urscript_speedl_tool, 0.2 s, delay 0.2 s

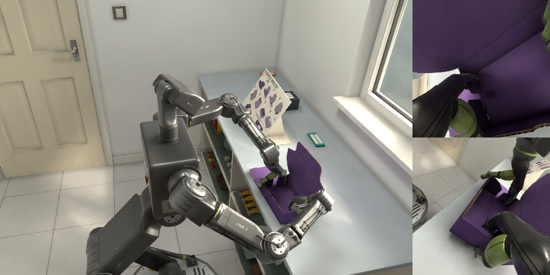R 384 1125 1056, -2 100 1, -31 -1 95, 16, tips 16 34 123, 21 65 125, 4 66 124, -12 65 121, -28 66 110. L 308 1111 1242, -30 95 2, -84 -26 -48, 96, tips 15 23 117, 25 -116 118, 4 -117 119, -12 -117 116, -28 -113 96. Base. Camera 1905, 1 56 83, 100 -1 0

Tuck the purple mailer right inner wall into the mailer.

speedl(in_tool([0.000, 0.000, 0.000, 0.00, 0.00, 0.00]), a=5) # right
rq_move(255) # right
set_thumb([-0.001, 0.013, -0.005]) # right
set_index([-0.001, -0.005, -0.002]) # right
set_middle([0.000, -0.005, 0.000]) # right
set_ring([-0.001, -0.006, -0.001]) # right
set_little([-0.003, -0.007, 0.000]) # right
speedl(in_tool([0.000, 0.000, 0.000, 0.00, 0.00, 0.00]), a=5) # left
rq_move(0) # left
set_thumb([0.000, 0.000, 0.000]) # left
set_index([0.000, 0.000, 0.000]) # left
set_middle([0.000, 0.000, 0.000]) # left
set_ring([0.000, 0.000, 0.000]) # left
set_little([0.000, 0.000, 0.000]) # left
set_base([0.000, 0.000, 0.00])
